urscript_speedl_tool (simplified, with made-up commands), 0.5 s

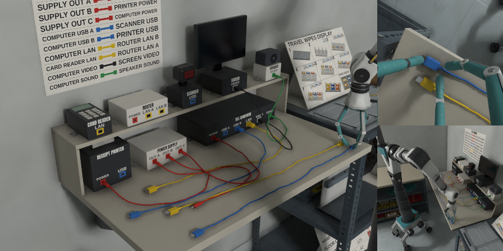R 574 746 1436, 3 100 2, -77 3 -64, 33, tips 0 -38 199, 13 8 200, -14 7 199. Base. Camera 1621, 0 42 91, 100 1 0

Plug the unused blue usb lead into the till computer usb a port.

speedl(in_tool([-0.002, 0.003, 0.019, 0.00, 0.00, 0.00]), a=5)
rq_move(206)
set_thumb([0.000, 0.000, 0.000])
set_index([0.000, 0.000, 0.000])
set_middle([0.000, 0.000, 0.000])
set_base([0.000, 0.000, 0.000])
